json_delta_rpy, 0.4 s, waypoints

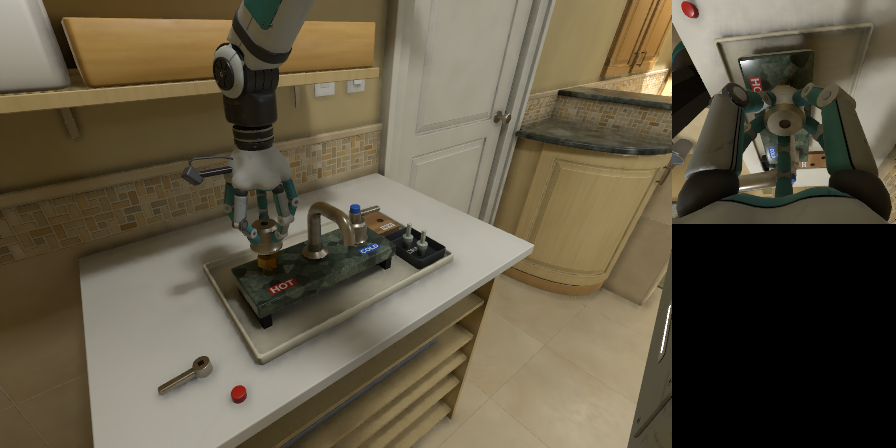R 646 81 167, 0 1 -100, 37 -93 -1, 44, tips 0 -29 146, 29 -9 147, 18 25 146, -17 24 146, -28 -9 147. Base. Camera 205 346 469, 61 -61 -51, -71 -71 0

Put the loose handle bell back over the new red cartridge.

{"arm": {"position": {"x": -0.2, "y": 0.3, "z": -14.4}, "rotation": {"roll": -0.1, "pitch": -0.1, "yaw": 0.0}, "grip": 0.18, "thumb": {"thumb_x": 0.0, "thumb_y": 10.5, "thumb_z": -4.0}, "index": {"index_x": -16.7, "index_y": 5.8, "index_z": -7.1}, "middle": {"middle_x": -8.5, "middle_y": -12.8, "middle_z": -6.4}, "ring": {"ring_x": 8.4, "ring_y": -13.1, "ring_z": -6.0}, "little": {"little_x": 16.0, "little_y": 6.0, "little_z": -7.0}}, "base": {"forward": -0.7, "left": 0.3, "turn_left": 0.0}}
